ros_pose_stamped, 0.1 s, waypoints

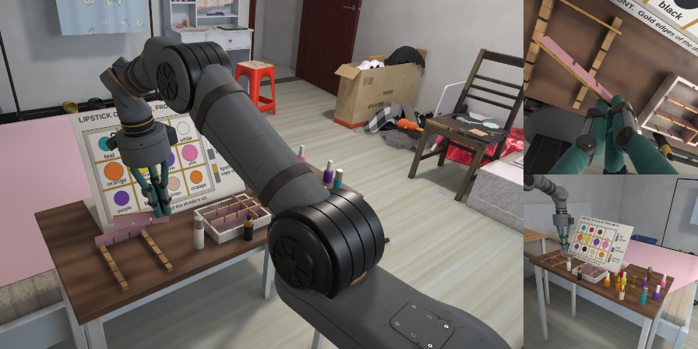R 683 17 869, -6 -15 -99, 94 -34 0, 7. Base. Camera -8 297 1375, 68 -55 -48, -60 -80 6
pose: {position: {x: 0.6831, y: 0.0167, z: 0.8692}, orientation: {x: 0.816, y: 0.573, z: -0.067, w: 0.046}}
gripper: {position: 0.0071}
base: {forward: 0.0000, left: 0.0000, turn_left: 0.000}

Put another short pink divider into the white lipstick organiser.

pose: {position: {x: 0.6663, y: -0.0467, z: 0.8825}, orientation: {x: 0.906, y: 0.414, z: -0.078, w: 0.033}}
gripper: {position: 0.0002}
base: {forward: 0.0000, left: -0.0007, turn_left: 0.000}
